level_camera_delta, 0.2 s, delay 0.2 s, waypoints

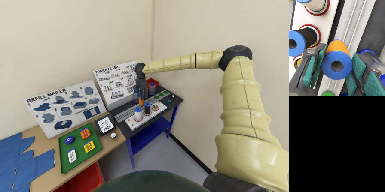R -24 501 624, -1 100 0, -61 -1 79, 45. Base. Head -16 39. Camera 1465, 0 63 78, 100 0 0

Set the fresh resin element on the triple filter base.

R592495491499500500490 B500500500
